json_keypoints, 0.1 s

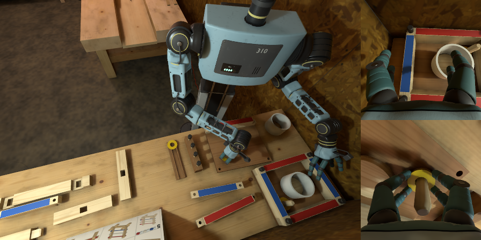R 308 63 33, 1 0 -100, 78 -62 1, 37, tips 19 -26 131, 19 28 131, -19 28 131, -19 -27 131. L 379 481 154, 65 28 -71, 39 -92 0, 112, tips 19 66 131, 19 -66 131, -19 -66 131, -19 66 131. Base. Camera 615 -203 906, -50 -1 -86, -8 100 4
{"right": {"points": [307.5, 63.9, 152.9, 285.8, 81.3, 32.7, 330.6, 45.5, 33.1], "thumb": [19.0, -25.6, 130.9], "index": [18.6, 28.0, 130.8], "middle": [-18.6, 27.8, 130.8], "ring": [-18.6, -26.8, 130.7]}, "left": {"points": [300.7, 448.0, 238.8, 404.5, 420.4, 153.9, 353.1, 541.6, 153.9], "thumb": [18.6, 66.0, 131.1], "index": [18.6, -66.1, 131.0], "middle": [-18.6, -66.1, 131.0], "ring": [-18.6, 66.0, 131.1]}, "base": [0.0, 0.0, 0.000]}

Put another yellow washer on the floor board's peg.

{"right": {"points": [307.4, 63.9, 153.0, 284.2, 82.7, 32.7, 332.3, 44.2, 33.2], "thumb": [19.0, -28.2, 130.9], "index": [18.6, 31.1, 130.8], "middle": [-18.6, 31.0, 130.8], "ring": [-18.6, -29.8, 130.7]}, "left": {"points": [300.6, 447.7, 238.8, 404.4, 420.2, 154.0, 353.1, 541.5, 154.0], "thumb": [18.6, 66.1, 131.0], "ring": [-18.6, 66.2, 131.0]}, "base": [-0.1, -0.2, 0.000]}
